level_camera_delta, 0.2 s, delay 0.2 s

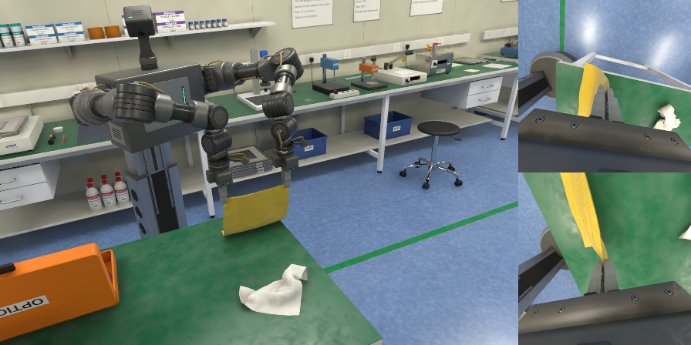R -157 605 1062, 0 100 0, 38 0 -93, 2. L 59 605 1151, 0 100 0, 38 0 -93, 2. Base. Camera 777, -3 43 90, 100 6 0

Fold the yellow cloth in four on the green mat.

R509531477500500500501 L510532477500500500498 B500500500
